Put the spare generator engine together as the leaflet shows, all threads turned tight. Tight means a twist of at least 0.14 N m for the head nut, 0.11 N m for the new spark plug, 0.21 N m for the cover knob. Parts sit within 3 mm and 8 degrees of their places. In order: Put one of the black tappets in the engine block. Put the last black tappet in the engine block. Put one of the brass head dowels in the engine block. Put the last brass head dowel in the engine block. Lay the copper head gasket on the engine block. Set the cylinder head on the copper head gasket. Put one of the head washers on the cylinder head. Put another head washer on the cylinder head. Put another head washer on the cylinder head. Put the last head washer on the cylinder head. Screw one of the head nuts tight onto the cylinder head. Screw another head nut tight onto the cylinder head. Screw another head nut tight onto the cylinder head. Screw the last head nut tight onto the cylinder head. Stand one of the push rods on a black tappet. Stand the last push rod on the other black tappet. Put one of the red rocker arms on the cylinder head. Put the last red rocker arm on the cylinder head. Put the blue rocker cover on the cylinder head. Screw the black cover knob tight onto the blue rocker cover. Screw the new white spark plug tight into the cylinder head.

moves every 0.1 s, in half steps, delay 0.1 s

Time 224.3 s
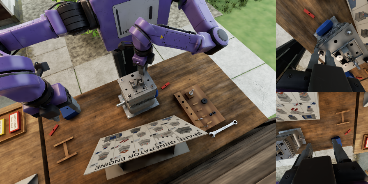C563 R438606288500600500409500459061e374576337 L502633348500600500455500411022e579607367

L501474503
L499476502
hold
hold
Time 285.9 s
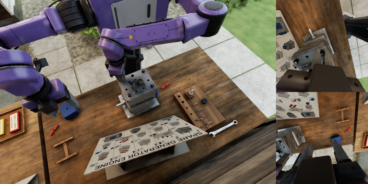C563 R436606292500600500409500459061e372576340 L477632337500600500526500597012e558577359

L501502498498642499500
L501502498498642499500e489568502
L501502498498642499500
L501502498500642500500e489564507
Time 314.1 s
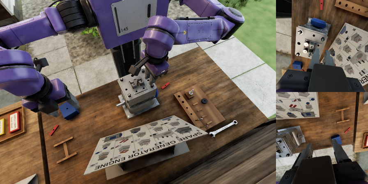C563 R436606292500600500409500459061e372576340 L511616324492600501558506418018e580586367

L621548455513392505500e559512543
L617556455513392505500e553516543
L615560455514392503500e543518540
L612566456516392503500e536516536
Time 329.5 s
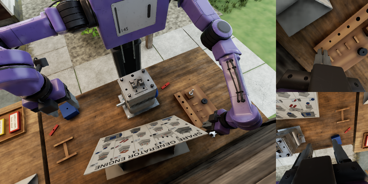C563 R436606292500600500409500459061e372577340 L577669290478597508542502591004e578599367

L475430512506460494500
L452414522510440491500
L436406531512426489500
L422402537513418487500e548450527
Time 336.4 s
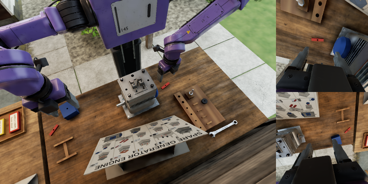C563 R436606292500600500409500459061e372576340 L533654353500600500416500446076e596554386

L517610518500484500500e499562472
L513592513498488499500e496554475
L506568506498490499500e498542482
L503540503
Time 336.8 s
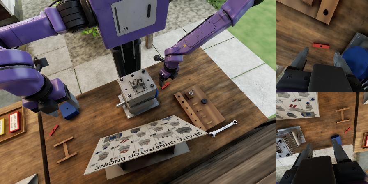C563 R436606292500600500409500459061e372576340 L536672356500600500421500439076e597564382

hold
hold
hold
L500516500
L502532501
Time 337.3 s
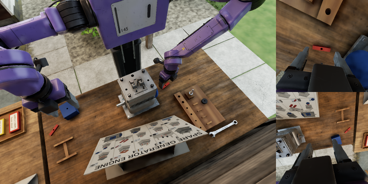C563 R436606292500600500409500459061e372577340 L537676356500600500422500438076e597567380

L502544501
L502542501
L500530500500500500500
hold
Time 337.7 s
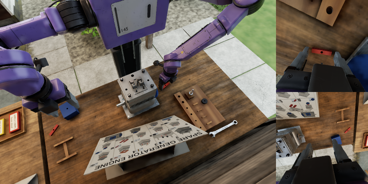C563 R436606292500600500409500459061e372577340 L537682356500600500422500438076e596571378

hold
hold
L500500500500500500492
hold
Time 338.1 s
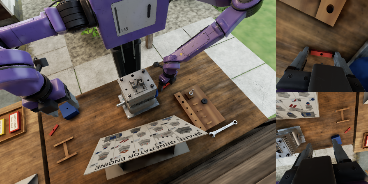C563 R436606292500600500409500459061e372577340 L537684356500600500422500438076e595572378

L500500500500500500492
hold
L502500501500500500492
hold
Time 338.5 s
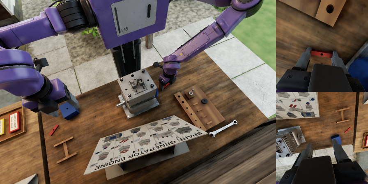C563 R436606292500600500409500459061e372577340 L537684356500600500422500438061e595572378

hold
hold
L500494500
L500486500500502500500e506494506
L496462499500516500500e507478511
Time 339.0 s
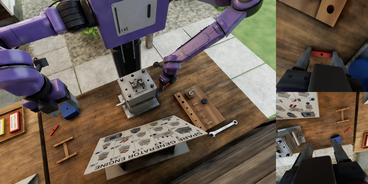C563 R436606292500600500409500459061e372577340 L537683356500600500422500438061e595572378

L494436498500534500500e509460518
L487406494500554500500e507442523
L482388490500568500500e504434527
L474378483500576500500e500436525
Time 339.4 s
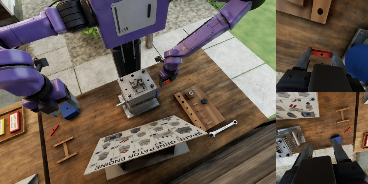C563 R436606292500600500409500459061e372576340 L536672355500600499411500455061e597567380

L469376479500578500500e497442522
L464378475501578498500e494450517
L459380471501578498500e487458508
L453384469503578499500e481466500
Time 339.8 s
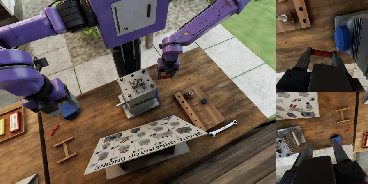C563 R436606292500600500409500459061e372576340 L531651352500600499400500499061e597556385

L447386465502578501500e475470492
L442392461502578501500e468474483
L435396455500578500500e459482471
L426406449500576500500e452488462
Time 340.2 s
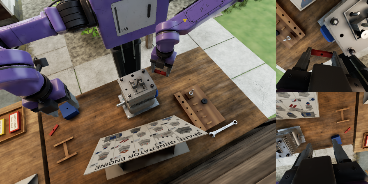C563 R436606292500600500409500459061e372576340 L522632346500600500410500544061e593551384

L419418447500576500500e440498452
L414440443500574500500e431508443
L414466443499570502500e429520442
L430494453499556502500e441526450
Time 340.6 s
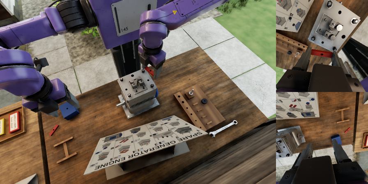C563 R436606292500600500409500459061e372576340 L508619337501600500438500578061e583550376

L450514466499542502500e458532462
L475518481497524501500
hold
hold
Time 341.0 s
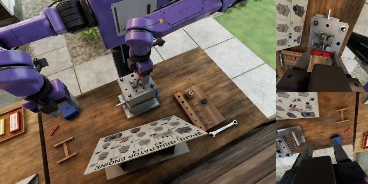C563 R436606292500600500409500459061e372576340 L500620331500600500458500591061e574554369

L501502503500500500500
hold
L500500500
hold
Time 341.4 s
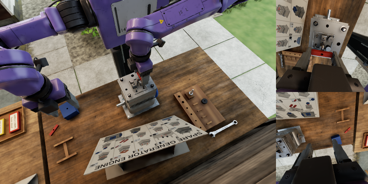C563 R436606292500600500409500459061e372576340 L500621332500600500458500591061e574555369

L500504500
L502514501
L502520501
L500522500
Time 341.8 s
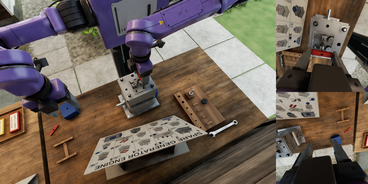C563 R436606292500600500409500459061e372576340 L500622331500600500458500591061e574555369

L500516500
L500510500
hold
hold
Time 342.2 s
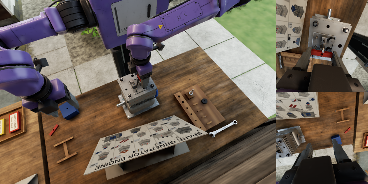C563 R436606292500600500409500459061e372576340 L500625331500600500458500591061e574556368

L500500500
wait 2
L500506500
L500512500
L499514502
L499512502
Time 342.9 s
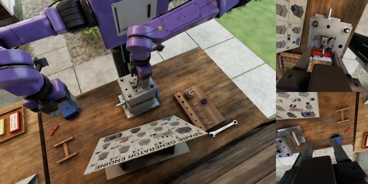C563 R436606292500600500409500459061e372576340 L500626331500600500458500591061e574557368

L499508502
L500508500
hold
hold
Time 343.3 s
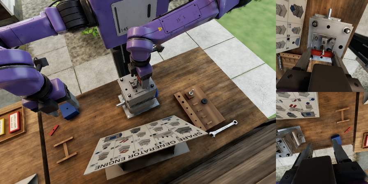C563 R436606292500600500409500459061e372576340 L500627331500600500458500591061e574557368

hold
L502502501
L502500501
hold
L504502501e504506499
L502504501e503510497
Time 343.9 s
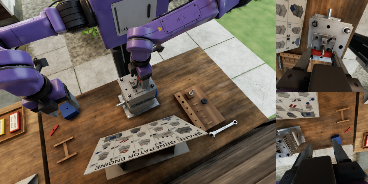C563 R436606292500600500409500459061e372576340 L500627331500600500458500591061e574557368

L501506503
hold
hold
hold
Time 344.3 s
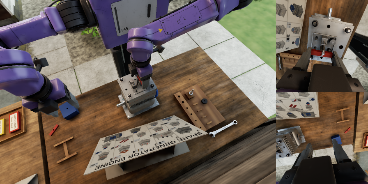C563 R436606292500600500409500459061e372576340 L500628331500600500458500591061e575558368

R483512500501494503500 L500502500500500500510
R464526500502488505500 L500500500
R439552498504482508500 L500488500
R425574497505476510500 L499470502
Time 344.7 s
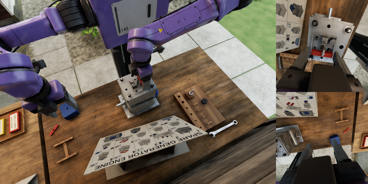C563 R433608292498600501411499455061e371578341 L500628331500600500458500591071e575559368

R414592498509472511500 L500452500
R411600499508470513516 L504442501
R411602499508470513500 L521440507500492500500e514468522
R414602498508470513500 L542444514500480500500e533466534
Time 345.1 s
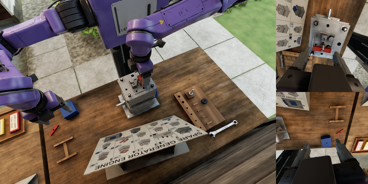C563 R418624291492600504419496442077e368585349 L500620332500600500458500591071e575554369

R414602498510470514500 L574446525500468500500e558464554
R416604499511470512500 L598448534500458500500e575462572
R416604499511470512500 L617452540502454501500e586466589
R416604499511470512500 L626458545502452501492e586474599
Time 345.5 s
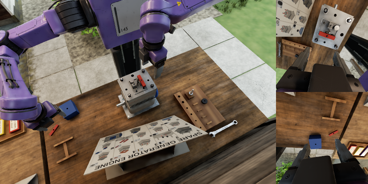C563 R403641291484598508431495428077e366592355 L512611335500600499442501582071e583548377

R416604499513470513500 L628464546503452499500e583482604
R417606497513470511500 L630468547503450499497e577492609
R420604498513472511500 L631472545503450499500e569500613
R427598498512474508500 L632478545501450498500e564510615
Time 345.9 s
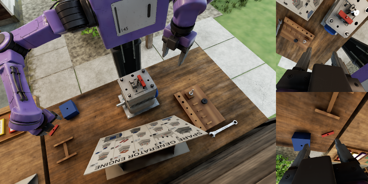C563 R389659291475596513445497417077e366597359 L534604343500600499422500562060e597545394

R443582500508478507500 L632484547501450498500e558518615
R460562499506484506500 L632488547501450498500e550526612
R479536499502490505500 L632494547503450499500e543536608
L632500545503452499500
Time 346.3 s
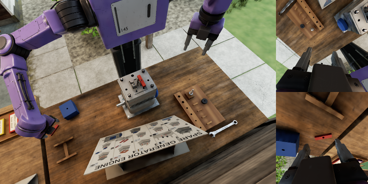C563 R380673291470594515455500411077e366599358 L556601350500600499407500537060e608548414

L631508545503452499500
L621514541501456498500
L598522536501462498500
L570526524501472498500
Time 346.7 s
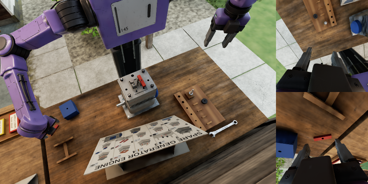C563 R379674291469594515456500410077e366599358 L577603357500600499401500511060e614556431

L538520513
L518512504503492499500
hold
hold
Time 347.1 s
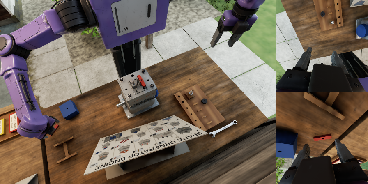C563 R379674291469594515456500410077e366599358 L584606360500600500400500501060e615561437

L499500502500500500500
hold
hold
R494516498501500498500
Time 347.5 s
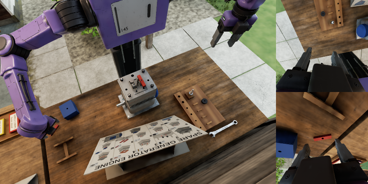C563 R379674291469594515456500410077e366599358 L584606360500600500400500501060e615561437

R490534499
R487546500
R489544501
R494528500
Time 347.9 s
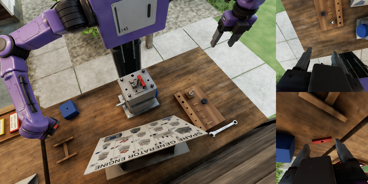C563 R378679291470594515456500410077e367598357 L584606360500600500400500501060e615561437

R497514501
hold
hold
hold
R500500500500500500492
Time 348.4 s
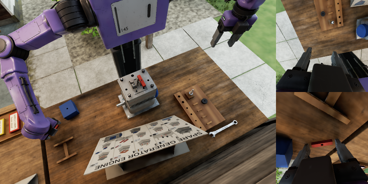C563 R377682291470594515456500410077e367598355 L584606360500600500400500501060e615561437

hold
hold
R500500500500500500492
hold
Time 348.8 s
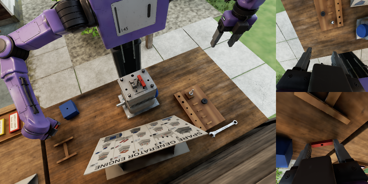C563 R377682291470594515456500410061e367598355 L584606360500600500400500501060e615561437

R500500500500500500492
hold
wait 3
R500494500
R502486501
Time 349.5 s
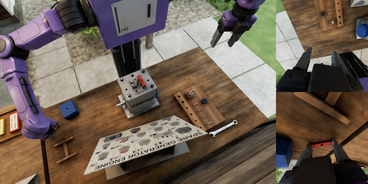C563 R377682291470594515456500410061e367598355 L584606360500600500400500501060e615561437

R513462500498496499500e496510518
R525438502499490497500e496514524
R548414508499482497500e493506525
R569404515501478498500e494498517
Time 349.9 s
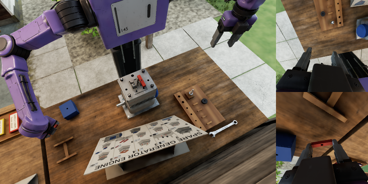C563 R380675291470595513459500409061e366599358 L584606360500600500400500501060e615561437

R587406523501476498500
R600412528501474498500
R607418533501474498500
R610424536501474498500
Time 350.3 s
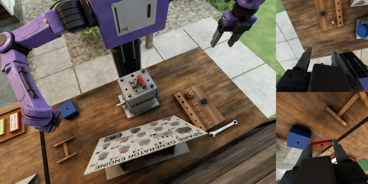C563 R394660295470595508473500404061e365598360 L584606360500600500400500501060e615561437

R614430539501476498500
R615434540501476498500
R617438540501474498500
R619440543503474499500
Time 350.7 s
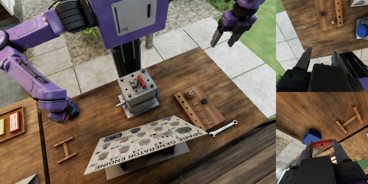C563 R413648301469595503487499401061e366592355 L584606360500600500400500501060e615561437

R620444543502474501500
R620444543500474500500
R620446543500476500500
R622448544500476500500
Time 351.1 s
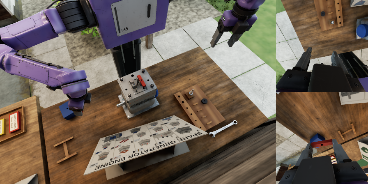C563 R433638307469595498503499400061e371581341 L584606360500600500400500501060e615561437

R622450544500476500500
R624452547502474501500
R624452547502474501500
R624452545500474500500
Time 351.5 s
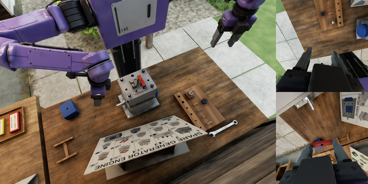C563 R454630315468595494517499401061e386565326 L584606360500600500400500501060e615561437

R624454545500476500500
R624458545500476500500e633434469
R620462545502476501500e632448478
R614468543502478501500e625462486
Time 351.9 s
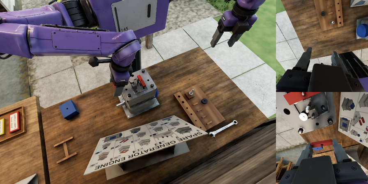C563 R474622322469594489531499405061e408550319 L584606360500600500400500501060e615561437

R592480534500482500500
R567494525500488500500 L500500500
R537500515500492500500
hold
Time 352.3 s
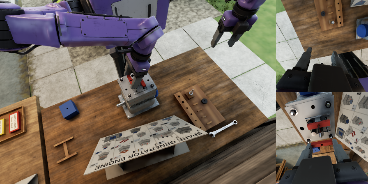C563 R489619327469594486541499409061e426545317 L584606360500600500400500501060e615561437

R504500501
hold
hold
hold
R504510501
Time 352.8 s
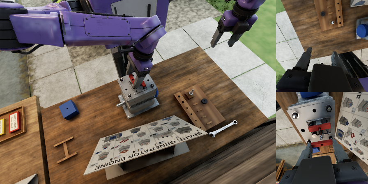C563 R490619328470594486542500409061e429544317 L584606360500600500400500501060e615561437

R504520499
R504524499
R503520499
R500512500
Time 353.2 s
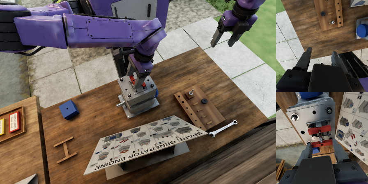C563 R491622328469594486542500409061e430545316 L584606360500600500400500501060e615561437

R500506500
hold
hold
R500500500
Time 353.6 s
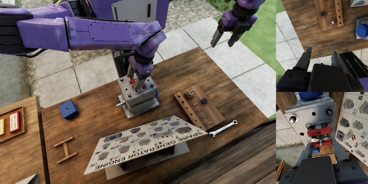C563 R491623327469594486542500409061e430546315 L584606360500600500400500501060e615561437

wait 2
R499506502
R499512502
R499516502
R500512500
R500508500e502510494
